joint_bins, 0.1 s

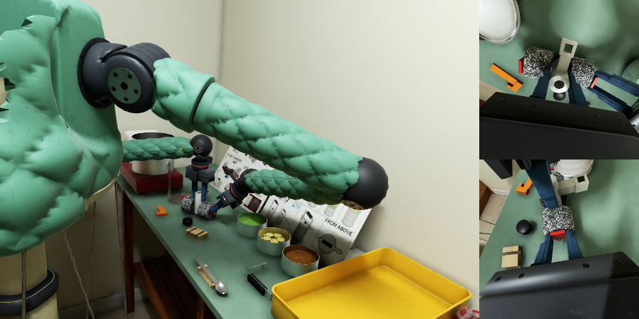R joints 14 71 -48 120 -92 36 -46, 550 -290 899, 22 68 -70, 95 -31 0, 25. L joints 51 8 -79 101 -128 100 67, 575 -209 922, 0 0 -100, -31 -95 0, 34. Torso joints 849. Base. Camera -616 -657 1442, 93 23 -27, 26 -96 7

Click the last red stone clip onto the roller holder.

129 129 129 130 128 129 130 0 128 128 128 128 128 128 128 55 128 128 128 128
